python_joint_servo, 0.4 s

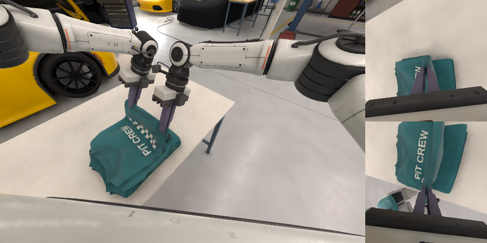R joints 98 0 -104 69 127 -75 7, 409 107 180, -33 26 -91, 73 -54 -42, 7. L joints 108 21 -125 71 -77 92 -84, 529 276 179, -13 42 -90, 78 -51 -36, 8. Torso joints 402. Base. Head 6 52. Camera 145 8 564, 62 6 -78, 10 -100 0
right.servo_j([1.703, 0.005, -1.815, 1.197, 2.223, -1.309, 0.125])
right.gripper.move(0.007)
left.servo_j([1.886, 0.367, -2.190, 1.244, -1.342, 1.612, -1.465])
left.gripper.move(0.008)
torso.move(0.402)
base.move(0.000, 0.000, 0.000)
head.move(0.099, 0.901)

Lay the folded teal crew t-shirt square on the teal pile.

right.servo_j([1.627, 0.007, -1.827, 1.128, 2.195, -1.309, 0.056])
right.gripper.move(0.006)
left.servo_j([1.794, 0.288, -2.197, 1.119, -1.362, 1.591, -1.491])
left.gripper.move(0.005)
